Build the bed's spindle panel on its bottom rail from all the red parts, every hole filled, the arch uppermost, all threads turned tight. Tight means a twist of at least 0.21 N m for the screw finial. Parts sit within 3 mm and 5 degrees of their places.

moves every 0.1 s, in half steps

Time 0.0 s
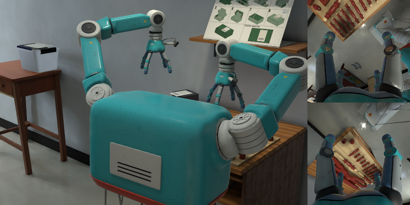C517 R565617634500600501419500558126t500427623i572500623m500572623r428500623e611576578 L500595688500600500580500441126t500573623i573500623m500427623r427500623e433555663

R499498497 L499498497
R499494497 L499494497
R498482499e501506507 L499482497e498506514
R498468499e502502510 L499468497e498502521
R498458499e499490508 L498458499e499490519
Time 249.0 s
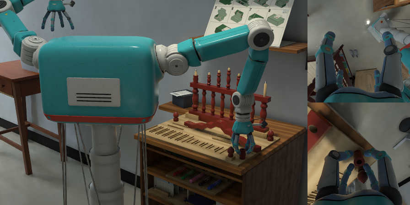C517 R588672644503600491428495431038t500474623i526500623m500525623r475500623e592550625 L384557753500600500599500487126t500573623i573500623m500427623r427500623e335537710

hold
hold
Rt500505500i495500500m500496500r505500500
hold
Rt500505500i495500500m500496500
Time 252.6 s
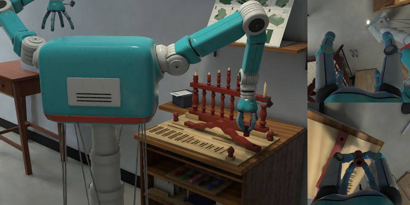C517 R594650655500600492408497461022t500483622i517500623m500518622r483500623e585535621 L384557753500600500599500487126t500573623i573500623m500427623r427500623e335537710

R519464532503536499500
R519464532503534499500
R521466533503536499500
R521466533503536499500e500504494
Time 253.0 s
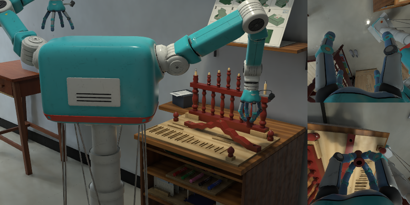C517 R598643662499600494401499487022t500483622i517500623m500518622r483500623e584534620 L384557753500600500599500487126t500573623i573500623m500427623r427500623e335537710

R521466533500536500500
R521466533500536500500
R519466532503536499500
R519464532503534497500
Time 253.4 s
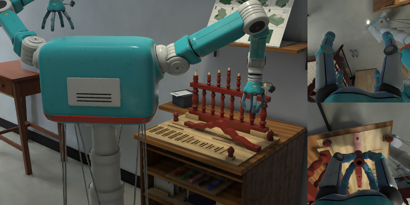C517 R602636669498600496401499514022t500483622i517500623m500518622r483500623e584535620 L384557753500600500599500487126t500573623i573500623m500427623r427500623e335537710

R519464532503534499500
R521466533503536499500
R521466533503536499500
R521466533502536501500
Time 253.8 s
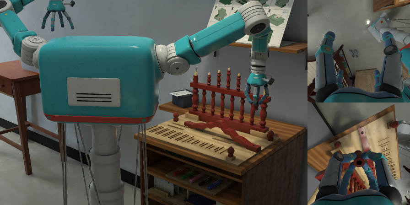C517 R607628677498600498408499540022t500483622i517500623m500518622r483500623e585535621 L384557753500600500599500487126t500573623i573500623m500427623r427500623e335537710

R519464532499536502500
R519466532499536502500
R521466533500536500500
R521466533500536500500
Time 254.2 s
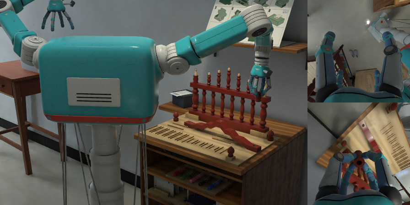C517 R611621684496600498423498564022t500483622i517500623m500518622r483500623e587538623 L384557753500600500599500487126t500573623i573500623m500427623r427500623e335537710

R519466532502536501500
R519466532502536501500
R521464533502536501500
R521464533499534502500
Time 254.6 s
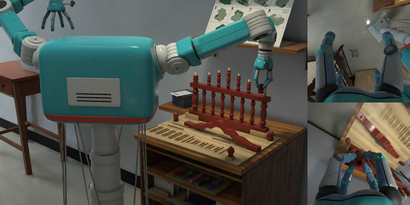C517 R615615690495600500440497580022t500483622i517500623m500518622r483500622e589542626 L384557753500600500599500487126t500573623i573500623m500427623r427500623e335537710

R519464532499536502500
R519466532502536501500
R521466533502536501500
R521466533500536500500
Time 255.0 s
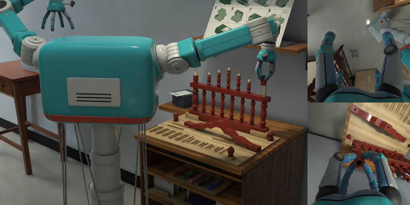C517 R620607698493600502467496594022t500483622i517500623m500518622r483500622e592548631 L384557753500600500599500487126t500573623i573500623m500427623r427500623e335537710

R520466534500534500500
R517468531499534502500
R515474526501530503500
R512490518502520501500
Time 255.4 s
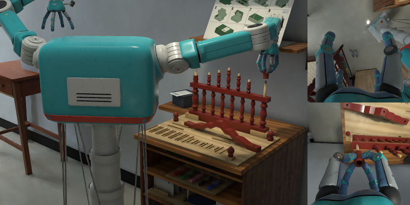C517 R624601705493600504490495599022t500483622i517500623m500518622r483500622e594555638 L384557754500600500599500487126t500573623i573500623m500427623r427500623e335537710

R507506509501512498500
hold
R500502500
hold
hold
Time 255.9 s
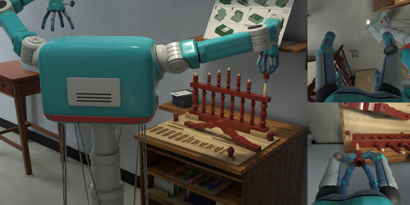C517 R625603706494600504494496600022t500483622i517500623m500518622r483500622e594556640 L384557754500600500599500487126t500573623i573500623m500427623r427500623e335537710

hold
R499502497499500502500
R497506497i482500491
R499510497
R501510498
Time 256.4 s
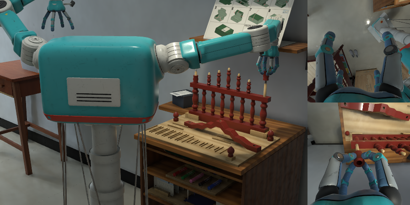C517 R625604706493600504494496600022t500483622i517500623m500518622r483500622e594557640 L384557754500600500599500487126t500573623i573500623m500427623r427500623e335537710

R498508499
R498508499
R501508498
R501510498
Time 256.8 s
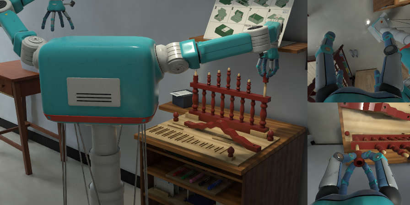C517 R625607706493600504494496600022t500483622i517500623m500518622r483500622e595557639 L384557754500600500599500487126t500573623i573500623m500427623r427500623e335537710

R499510497
R499508497
hold
hold
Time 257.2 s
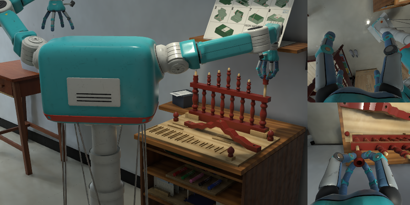C517 R624609705493600504494496600022t500483622i517500623m500518622r483500622e595557639 L384557753500600500599500487126t500573623i573500623m500427623r427500623e335537710

R500498500
hold
R500500500
R501516498
R499534497
R498544499
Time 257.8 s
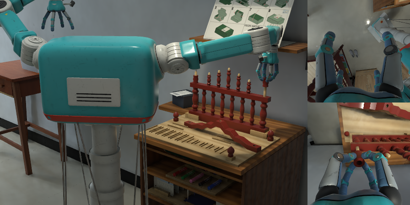C517 R624613706493600504494496600022t500483622i517500623m500518622r483500622e595558639 L384557753500600500599500487126t500573623i573500623m500427623r427500623e335537710

R500544500
R501538498498500499500
R501528498
R498520499
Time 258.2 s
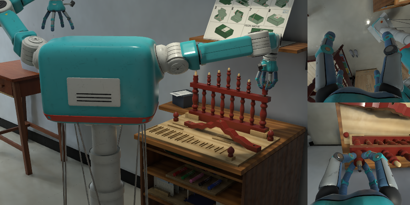C517 R625621706493600503494497600022t500483622i517500623m500518622r483500622e595561640 L384557754500600500599500487126t500573623i573500623m500427623r427500623e335537710

R501512498
R501504498
hold
hold
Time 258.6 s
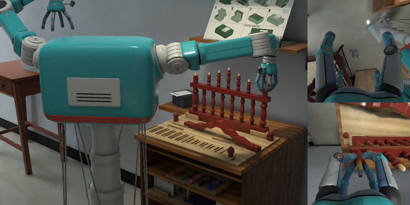C517 R625624706493600503494497600022t500483622i517500623m500518622r483500622e595562640 L384557753500600500599500487126t500573623i573500623m500427623r427500623e335537710

hold
Rt500507497i491500496m500490496r510500496
Rt500500501i499500500m500499500r501500500
Rt500498500i501500500m500501500r499500500
Rt500497500i503500500m500503500r497500500
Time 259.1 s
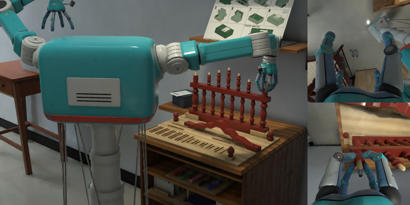C517 R625623706493600503494497600025t500481623i519500623m500520623r481500623e595562640 L384557753500600500599500487126t500573623i573500623m500427623r427500623e335537710

Rt500497499i503500499m500504499r497500499
Rt500492500i508500500m500508500r492500500
Rm500507500
hold
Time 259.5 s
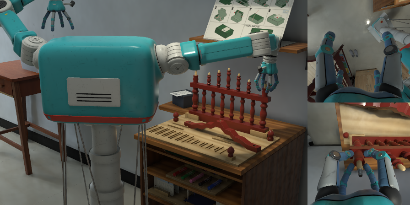C517 R625623706493600503494497600039t500474623i526500623m500526623r474500623e595562640 L384557753500600500599500487126t500573623i573500623m500427623r427500623e335537710

hold
Rt500499500
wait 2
R500478500t500492500i508500500m500508501r492500500
R500456500t500491500i509500500m500509501r491500500
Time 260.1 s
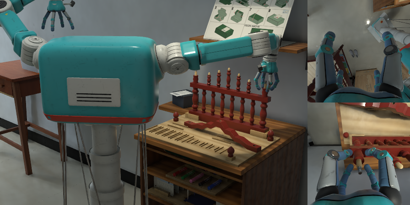C517 R624622706493600503494497600044t500471623i528500623m500529623r472500623e595562640 L384557753500600500599500487126t500573623i573500623m500427623r427500623e335537710

R500430500503498499500t500492500m500508500
R496416498501494498500
R480420496501484498500i502500500r498500500
R461438495501472498500m500501500
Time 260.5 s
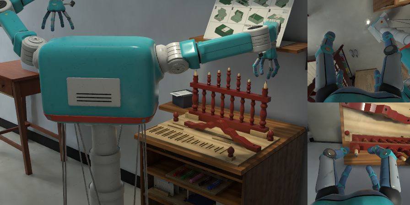C517 R622605706494600503485496599060t500464623i536500623m500536623r464500623e594557639 L384557754500600500599500487126t500573623i573500623m500427623r427500623e335537710

R437462491501466498500
R415480491503464499500
R405494489500464500500
R403496488500464500500
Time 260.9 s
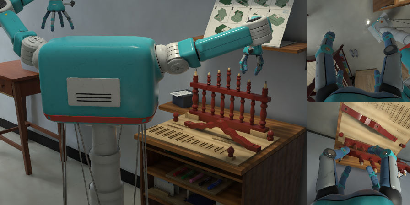C517 R606601704495600502462496593060t500464623i536500623m500537623r464500623e592549632 L384557753500600500599500487126t500573623i573500623m500427623r427500623e336537710

R402498490501464498500
R402498490503464499500
R409504490503464499500
R420514490501464498500
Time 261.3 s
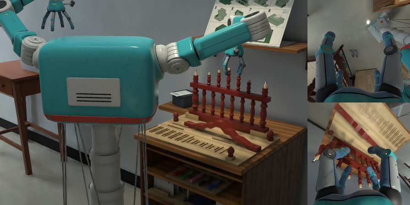C517 R583603702497600502436496577060t500464623i536500623m500537623r464500623e590543628 L384557753500600500599500487126t500573623i573500623m500427623r427500623e336537710

R436530493500464500500
R450546494500464500500
R469566496501464498500
R482580497501464498500
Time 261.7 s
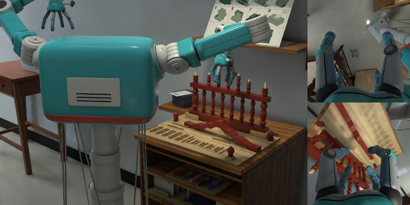C517 R574615701498600502418497557060t500464623i536500623m500537623r464500623e591546630 L384557753500600500599500487126t500573623i573500623m500427623r427500623e335537710

R493588497500464500500
R498592499500464500500
R501596498501464498500
R501596498501464498500e512550524
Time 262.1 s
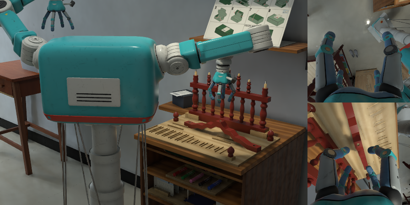C517 R574636701498600501405498532060t500464623i536500623m500537623r464500623e594556634 L384557754500600500599500487126t500573623i573500623m500427623r427500623e335537710

R499590497501466498500
R498582499502468496500
R501568498501474498500
R501550498501482498500
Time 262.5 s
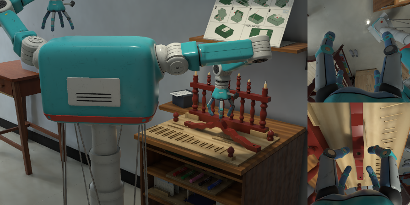C517 R573653701499600501401499511060t500464623i536500623m500537623r464500623e596566639 L384557754500600500599500487126t500573623i573500623m500427623r427500623e335537710

R501526498501490498500
hold
hold
hold
hold
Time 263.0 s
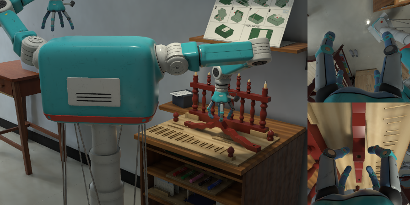C517 R574655701500600501400500508060t500464623i536500623m500537623r464500623e596569639 L384557753500600500599500487126t500573623i573500623m500427623r427500623e335537710

R499510497
R499522497
R501530498
R501530498
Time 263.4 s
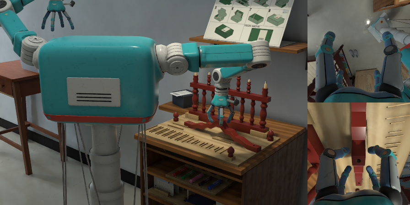C517 R574659701500600501400500508060t500464623i536500623m500537623r464500623e596572640 L384557753500600500599500487126t500573623i573500623m500427623r427500623e335537710

R501526498
R500520500
R498510499
hold
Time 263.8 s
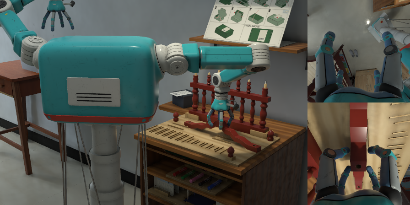C517 R573664701500600501400500508060t500464623i536500623m500537623r464500623e596575641 L384557754500600500599500487126t500573623i573500623m500427623r427500623e335537710

hold
Rt500504500i496500500m500496500r504500500
R501498498t500505500i495500500m500495500r505500500
Rt500505500i495500500r505500500
Rt500505500i495500500m500495500r505500500
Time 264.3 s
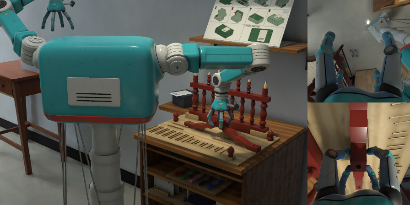C517 R573664701500600502400500508052t500468623i532500623m500533623r467500623e596575641 L384557753500600500599500487126t500573623i573500623m500427623r427500623e335537710

Rt500505500i495500500m500495500r505500500
Rt500501500i495500500m500495500r505500500
Rt500502499i498500499m500499499r502500499
Rt500511496i485500494m500486495r515500494
Rt500521491i473500487m500474488r528500487
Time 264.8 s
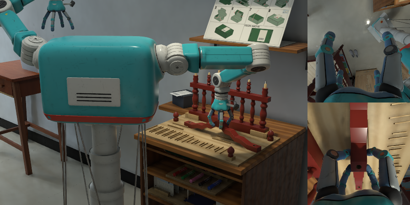C517 R574664701500600501400500508046t500470623i529500623m500530623r470500623e596575641 L384557754500600500599500487126t500573623i573500623m500427623r427500623e335537710

Rt500526488i465500481m500466482r535500481
R500494500r533500482
R500480500i467500482
R500462500
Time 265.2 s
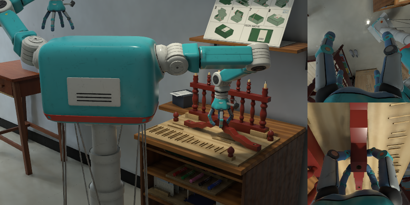C517 R574662701500600501400500508042t500473622i528500622m500528622r472500622e596574641 L384557754500600500599500487126t500573623i573500623m500427623r427500623e335537710

R498444499
R498434499
R501442498
R501458498
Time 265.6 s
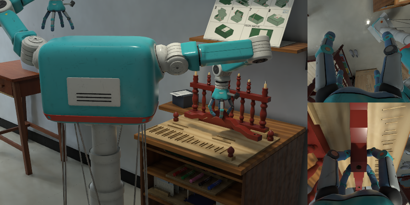C517 R574650701500600502400500508042t500473622i528500622m500528622r472500622e596566638 L384557753500600500599500487126t500573623i573500623m500427623r427500623e335537710

R500478500
R498490499
hold
hold
R502472501500498500500
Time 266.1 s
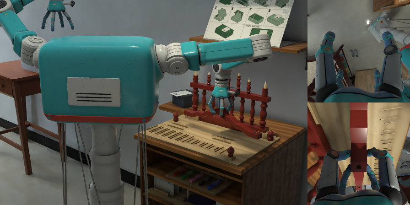C517 R573649701500600501400500508042t500473622i528500622m500528622r472500622e596565638 L384557754500600500599500487126t500573623i573500623m500427623r427500623e335537710

R503444503500496500500
R502418505500494500500
R500402504500494500500
R502392505500494500500
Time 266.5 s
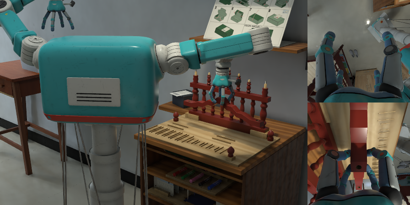C517 R574633702500600501400500504042t500473622i528500622m500528622r472500622e594556635 L384557754500600500599500487126t500573623i573500623m500427623r427500623e335537710

R502388505500492500500
R504388506500492500500
R503388508500492500500
R505394513500494500500
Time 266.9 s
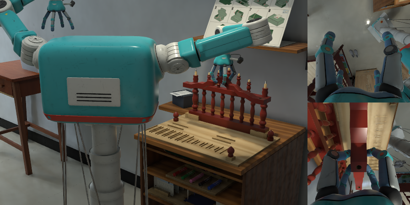C517 R575610703500600501400500498042t500473622i528500622m500528622r472500622e592549632 L384557753500600500599500487126t500573623i573500623m500427623r427500623e335537710

R508402518500494500500
R515430537
R521460554500498500500
R523484564500498500500e507544568
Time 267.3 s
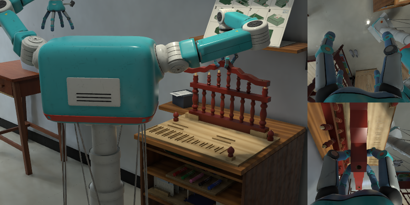C517 R577595709500600501400500495042t500473622i528500622m500528622r472500622e594554641 L384557753500600500599500487126t500573623i573500623m500427623r427500623e335537710

R525494565
R524498562
R523500559
R524500562
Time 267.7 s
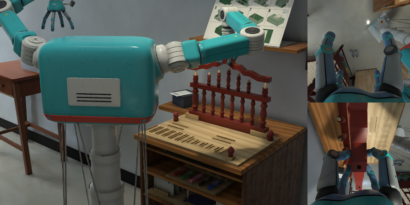C517 R583595725500600501400500495042t500473622i528500622m500528622r472500622e593561655 L384557753500600500599500487126t500573623i573500623m500427623r427500623e335537710

R524498562
R521498554
R516498544e484500539
R510496524e490494524
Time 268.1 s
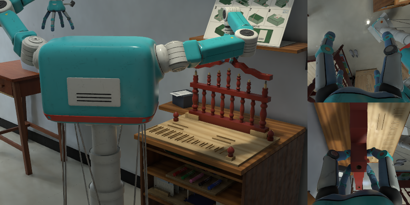C517 R588595736499600501400499495042t500473622i528500622m500528622r472500622e589564667 L384557754500600500599500487126t500573623i573500623m500427623r427500623e335537710

Re497496507
hold
hold
hold
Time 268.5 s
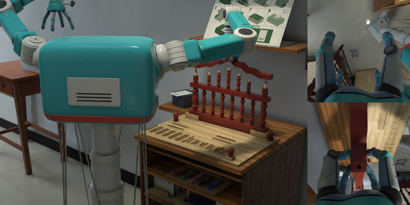C517 R588595738500600501400500495042t500473622i528500622m500528622r472500622e589564668 L384557754500600500599500487126t500573623i573500623m500427623r427500623e335537710

hold
R499498497
R499502497
R499504497
R500506500
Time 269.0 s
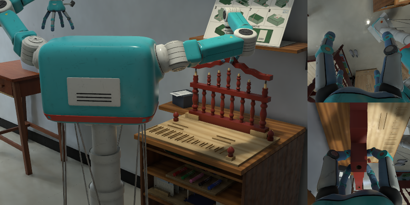C517 R588596738500600501400500495042t500473622i528500622m500528622r472500622e589564668 L384557754500600500599500487126t500573623i573500623m500427623r427500623e335537710

R500506500
R499506497
R499504497
R499504497
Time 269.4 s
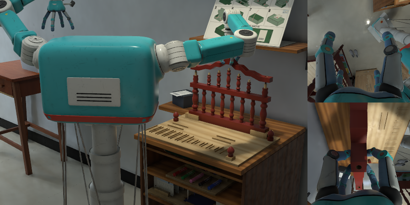C517 R588598738500600501400500495042t500473622i528500622m500528622r472500622e589565668 L384557754500600500599500487126t500573623i573500623m500427623r427500623e335537710

R499502497
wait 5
R499494497
hold
hold
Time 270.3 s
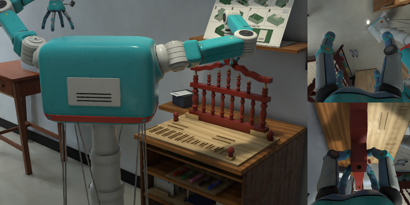C517 R588599738500600501400500495042t500473622i528500622m500528622r472500622e590565667 L384557754500600500599500487126t500573623i573500623m500427623r427500623e335537710

hold
R499498497
R499502497
R499506497
R499506497500502500500
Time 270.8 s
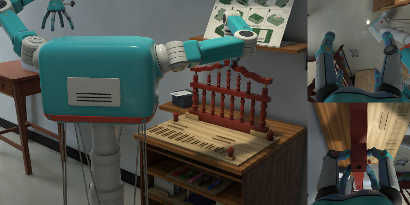C517 R588601738500600501400500495042t500473622i528500622m500528622r472500622e590566667 L384557754500600500599500487126t500573623i573500623m500427623r427500623e335537710

R499506497
R499506497
R499506497
R499506497
